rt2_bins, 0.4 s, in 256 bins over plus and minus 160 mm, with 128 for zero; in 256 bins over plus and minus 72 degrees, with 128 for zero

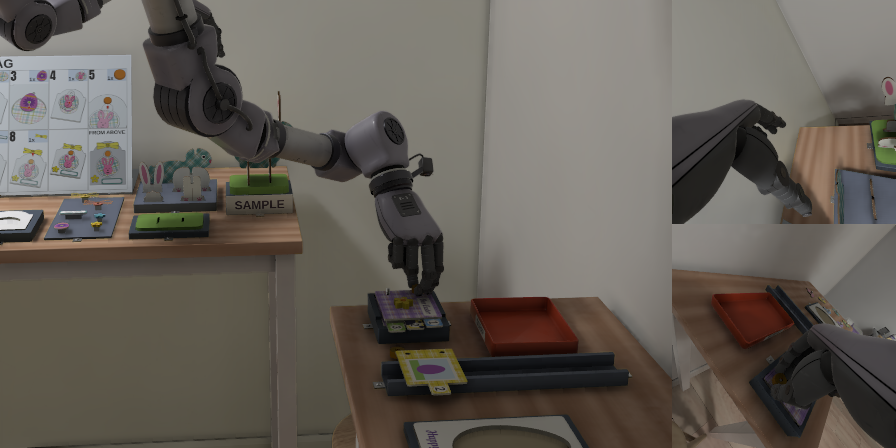R 422 -356 50, 0 0 -100, -28 -96 0, 15, tips 15 31 125, 22 61 126, 5 61 125, -11 40 66, -27 38 59. L 593 424 282, 0 0 -100, -100 0 0, 96, tips 15 12 123, 26 -105 124, 5 -106 125, -16 -106 122, -40 -102 103. Base. Camera -656 -1325 609, 65 69 -31, 73 -68 0

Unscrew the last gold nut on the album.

0 128 128 128 128 128 128 254 129 139 125 127 122 126 128 123 126 128 128 124 128 128 126 128 128 128 128 128 128 0 128 128 128 128 128 128 128 128 128 128 128 128 128 128 128 128 128 128
